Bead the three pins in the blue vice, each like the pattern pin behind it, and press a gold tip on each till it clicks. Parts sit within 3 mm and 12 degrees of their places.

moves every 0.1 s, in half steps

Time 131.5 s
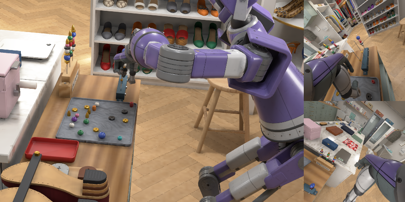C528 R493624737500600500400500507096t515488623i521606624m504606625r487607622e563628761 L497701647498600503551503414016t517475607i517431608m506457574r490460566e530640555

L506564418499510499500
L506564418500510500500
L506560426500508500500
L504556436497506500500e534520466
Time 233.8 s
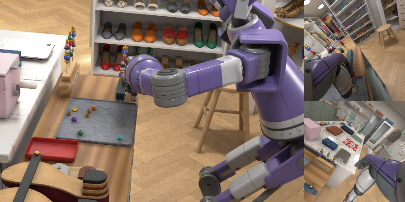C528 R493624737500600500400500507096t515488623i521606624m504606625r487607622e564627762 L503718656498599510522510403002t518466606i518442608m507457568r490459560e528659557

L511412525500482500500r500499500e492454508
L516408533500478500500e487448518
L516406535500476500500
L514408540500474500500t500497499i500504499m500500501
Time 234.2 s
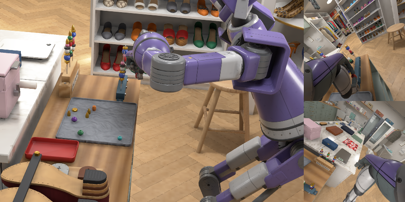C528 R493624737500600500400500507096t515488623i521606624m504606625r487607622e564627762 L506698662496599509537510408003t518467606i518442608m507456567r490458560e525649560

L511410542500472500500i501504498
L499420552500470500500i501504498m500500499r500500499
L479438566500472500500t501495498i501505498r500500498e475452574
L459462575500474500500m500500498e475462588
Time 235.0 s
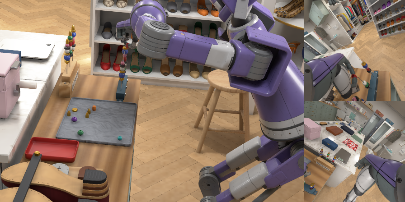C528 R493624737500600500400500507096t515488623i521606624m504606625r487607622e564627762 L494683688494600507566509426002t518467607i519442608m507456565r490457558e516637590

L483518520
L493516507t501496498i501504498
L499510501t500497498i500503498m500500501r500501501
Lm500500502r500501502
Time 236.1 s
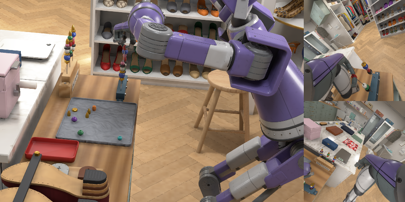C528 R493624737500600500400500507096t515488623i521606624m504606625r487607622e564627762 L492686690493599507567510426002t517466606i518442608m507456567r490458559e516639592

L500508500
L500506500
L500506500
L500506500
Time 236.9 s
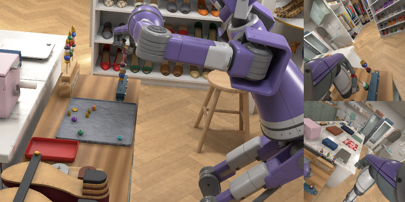C528 R493624737500600500400500507096t515488623i521606624m504606625r487607622e564627762 L492689690493599507567510426002t517466606i518442608m507456567r490458559e515641592

L500510500
L500510500
L500510500
L500510500
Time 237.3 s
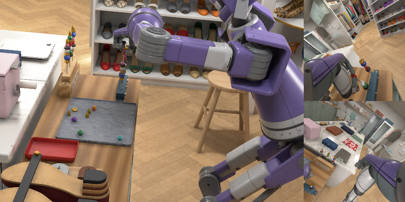C528 R493624737500600500400500507096t515488623i521606624m504606625r487607622e564627762 L492691690493599507567510426002t517466606i518442608m507456567r490458559e515642592

L500510500e500498503
L500510500
L500508500
L501508499
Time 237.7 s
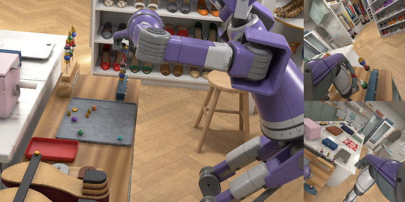C528 R493624737500600500400500507096t515488623i521606624m504606625r487607622e564627762 L492693690493599507567510426002t517466606i518442608m507456567r490458559e515643593

hold
hold
L500500500
hold
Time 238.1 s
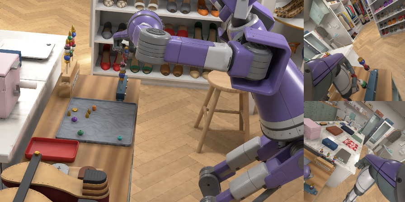C528 R493624737500600500400500507096t515488623i521606624m504606625r487607622e564627762 L492694690493599507567510426002t517466606i518442608m507456567r490458559e515643592

L500498500t500499500i500502499
L500496500t500499500i500501500
L499484499t500501500i500499500
L497466494t500502500i500498500
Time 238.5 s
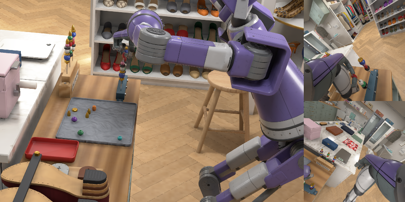C528 R493624737500600500400500507096t515488623i521606624m504606625r487607622e564627762 L492692690493600507567510426003t517467606i518441609m507456567r490458559e515642592

L483460477t500503500i500497500
L463470452499502499500t500506500i499493500m500500502r500501502
L448488434499504499500i499493499m500500504r500501504
L445512428499504499500m500500505r500501505e510508445
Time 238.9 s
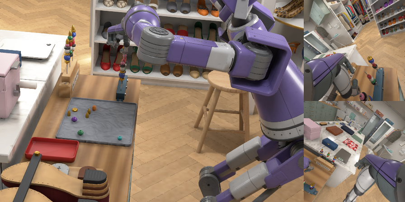C528 R493624737500600500400500507096t515488623i521606624m504606625r487607622e564627762 L485686681493600507566509425012t517472606i517435608m507456569r490459561e517640585

L445534428497504497500m500500504
L448544431497504497500r500500502
L451550434497504497500m500500502r500500501
L451552434497504497500r500500501
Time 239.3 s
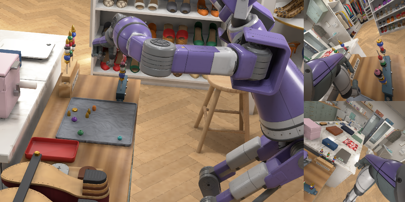C528 R493624737500600500400500507096t515488623i521606624m504606625r487607622e564628762 L474695666496600505564507423014t517473606i517433607m507456574r490459565e519646575

L449554435497504497500
L449554435499504499500e510528473
L449552435497504500500
L451552434497504500500
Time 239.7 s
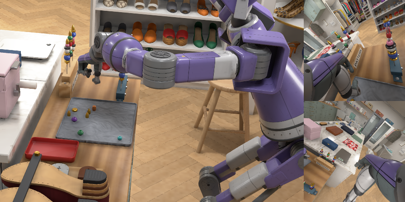C528 R493624737500600500400500507096t515488623i521606624m504606625r487607622e564628761 L463706652497600504561505421014t517473606i517433607m507456574r490460566e521652569

L453554436497504497500
L456554442499504499500
L465550456
L477542472499502501500
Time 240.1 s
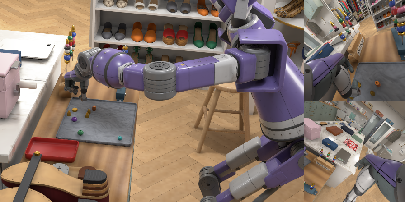C528 R493624737500600500400500507096t515488623i521606624m504606625r487607622e564628761 L455717640499600503559503420014t517473606i517433607m507456574r490460566e522660568

L489532486
L497522494
L499512499
hold
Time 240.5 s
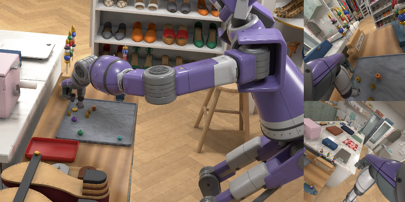C528 R493624737500600500400500507096t515488623i521606624m504606625r487607622e564628761 L453722638498600502559503419014t517473606i517433607m507456574r490460566e522663569

hold
hold
L500508500
L500518500e497502506
L499522501500500497500
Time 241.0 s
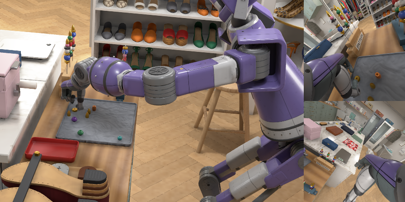C528 R493624737500600500400500507096t515488623i521606624m504606625r487607622e564627761 L453724638498600502559503419014t517473606i517433607m507456574r490460566e522663569

L499520501
L501518501
L501512499
L500506500
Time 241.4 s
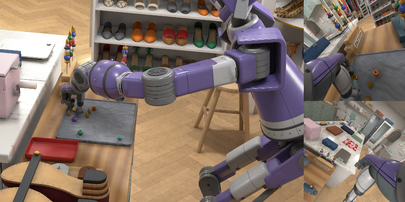C528 R493624737500600500400500507096t515488623i521606624m504606625r487607622e564627762 L453728638499600502559502419014t517473606i517433607m507456574r490460566e521665570

hold
hold
hold
Lt500495500i500505500
hold
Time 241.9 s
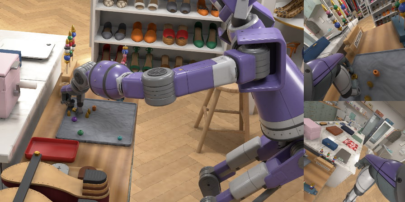C528 R493624737500600500400500507096t515488623i521606624m504606625r487607622e564627762 L453728638499600502559502419010t517471606i517435608m507456574r490460566e521665570

hold
Li500505500
Lt500499500
Li500502500
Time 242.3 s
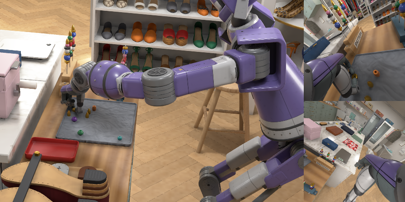C528 R493624737500600500400500507096t515488623i521606624m504606625r487607622e564627762 L453728638499600502559502419006t517469607i518439608m507456574r490460566e521665570

Lt500500499i500501499m500500499
Lt500498498i500503498m500500497r500500497
L500494500
L500482500t501497499i501504499m500500497r500500497
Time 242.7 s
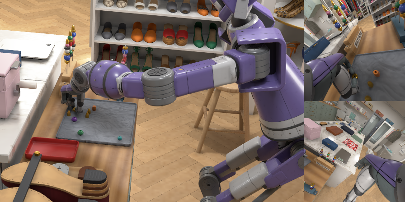C528 R493624737500600500400500507096t515488623i521606624m504606625r487607622e564627762 L453727638499600502559502419006t518468606i518439608m507456572r490459563e521665570

L506462506t500497499i501505498m500500497r500500497
L514446517m500500497
L525438534500498500500m500500497r500500497
L541438552500496500500e496456499
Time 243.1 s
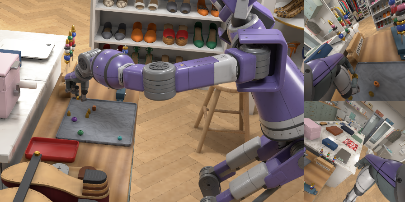C528 R493624737500600500400500507096t515488623i521606624m504606625r487607622e564627762 L457716643499600502560502420006t518468607i518439608m507456568r490459560e521660569

L551440565500496500500m500500497r500499498e493454507
L552444569500496500500e492458517
L552444572500496500500
L554446571500496500500m500499499r500499499
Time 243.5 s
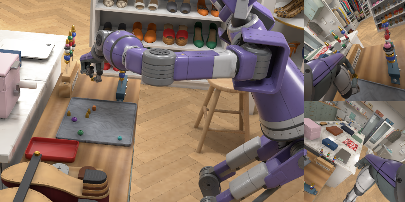C528 R493624737500600500400500507096t515488623i521606624m504606625r487607622e564627761 L468704658498600502562503422006t518468607i518439608m507456565r490458558e520651572

L555448569500496500500
L555446572500494500500
L554446571e490462544
L552446569501496499500e492458548
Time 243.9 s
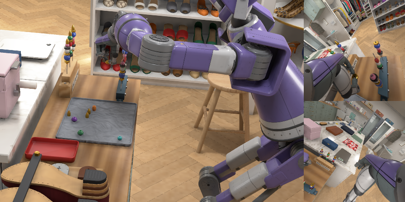C528 R493624737500600500400500507096t515488623i521606624m504606625r487607622e564628761 L479692673498600502565503424006t518468607i518439608m507455565r490458558e517643580

L554448568501496499500
L552448569500496500500
L548466562500496500500
L538486552
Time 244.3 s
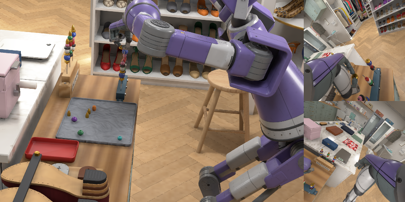C528 R493624737500600500400500507096t515488623i521606624m504606625r487607622e564628761 L490683687498600502567503426006t518468607i518439608m507455565r490458557e516636591

L525506534
L511514514
L503516503
L499510499
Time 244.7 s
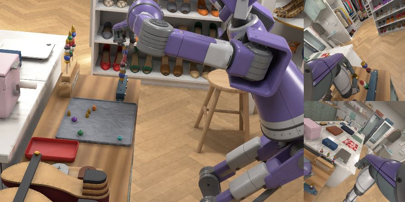C528 R493624737500600500400500507096t515488623i521606624m504606625r487607622e564628761 L492686690498600502567503426006t518468607i518439608m507455565r490458558e516637595

L500506500
hold
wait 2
L499500499
L496502499
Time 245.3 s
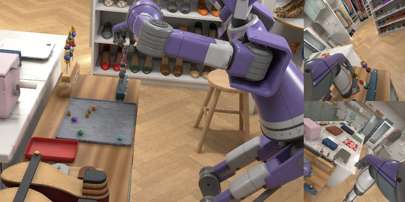C528 R493624737500600500400500507096t515488623i521606624m504606625r487607622e564628761 L492686690498600502567503426006t518468607i518439608m507455565r490458557e516637595

L496504499
L497506500e500498503
L500508500e501492501
L500508500e500498503
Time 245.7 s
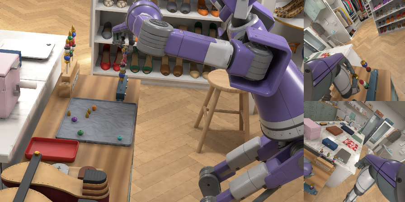C528 R493624737500600500400500507096t515488623i521606624m504606625r487607622e564627762 L492688690498600502567503426006t518468607i518439608m507455565r490458557e516637595

L500508500e499506501
L500506500
L500508500
L500510500
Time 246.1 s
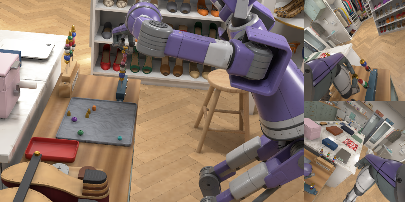C528 R493624737500600500400500507096t515488623i521606624m504606625r487607622e564627762 L492689690498600502567503426006t518468607i518439608m507455565r490458557e516638595

L500510500
L500510500
L500510500
L500510500
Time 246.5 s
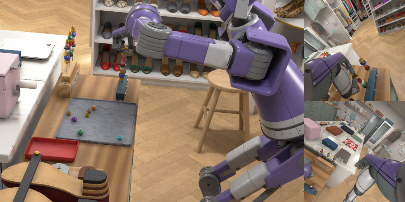C528 R493624737500600500400500507096t515488623i521606624m504606625r487607622e564627762 L492692690498600502567503426006t518468607i518439608m507455565r490458557e515639595

L500508500
hold
hold
hold
L500496500t500498499i500502499
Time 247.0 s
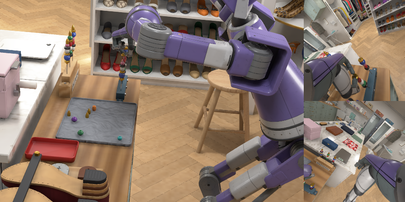C528 R493624737500600500400500507096t515488623i521606624m504606625r487607622e564627762 L492692690498600502567503426006t518468607i518439608m507455565r490458558e515640595

L500492500t499500500i500501500
L500476497t500501500i500499500
L496462487t500502500i500498500
L486470458t500503500i499496500m500500501r500500501
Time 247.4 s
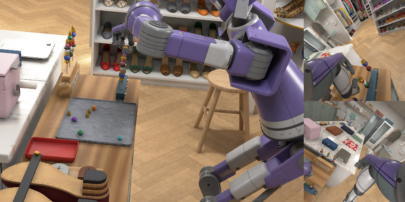C528 R493624737500600500400500507096t515488623i521606624m504606625r487607622e564627762 L491687688498600502567503426008t517470607i518438608m507455565r490458558e516638594

L477490426t500504500i499494500m500501505r500501504e510494436
L472514409m500500506r500502506e514506418
L469528404m499500506r500501505
L470536405m499501504r500501504
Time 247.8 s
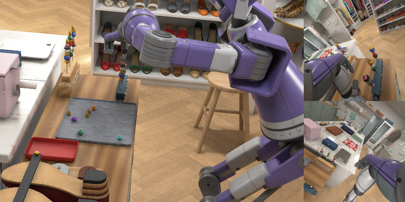C528 R493624737500600500400500507096t515488623i521606624m504606625r487607622e564628761 L485690669498600503567503426014t518473607i517433608m506456572r490459563e519639578

L470536405m500501503
L472538404r500500502e530522425
L469536404m500500501
L472536407499502501500
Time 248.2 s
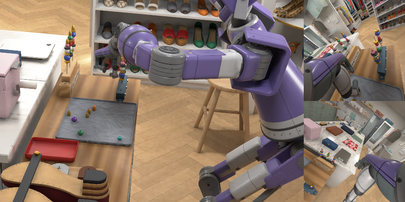C528 R493624737500600500400500507096t515488623i521606624m504606625r487607622e564628761 L479698649498600502567503426014t518473607i517433608m506457574r490459566e525645562

L469538404
L469536404
L469536404e534518455
L470536405e533512462
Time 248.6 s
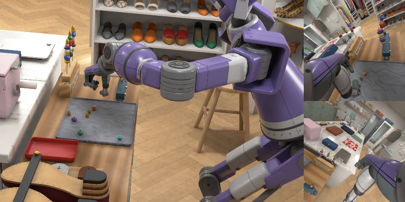C528 R493624737500600500400500507096t515488623i521606624m504606625r487607622e564628761 L472705628498600502566503425014t517473607i517433608m506457574r490459566e532650550

L470536405
L470536405
L470538405499502499500
L470536414
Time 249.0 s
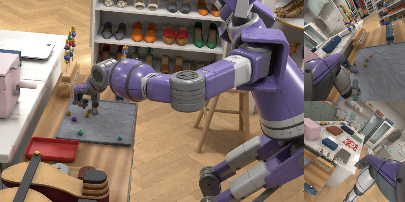C528 R493624737500600500400500507096t515488623i521606624m504606625r487607622e564627762 L466713608498600502566503425014t517473607i517433608m506457574r490459566e539654543

L476536428
L484536448
L492532469
L496524487
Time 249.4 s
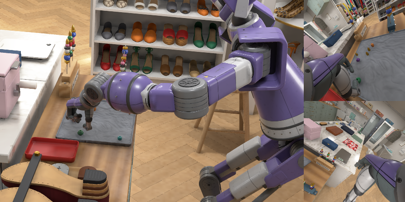C528 R493624737500600500400500507096t515488623i521606624m504606625r487607622e564627762 L463720598498600502566503425014t517473607i517433608m506457574r490459566e541658542

L497516497
hold
L500502500
hold
hold
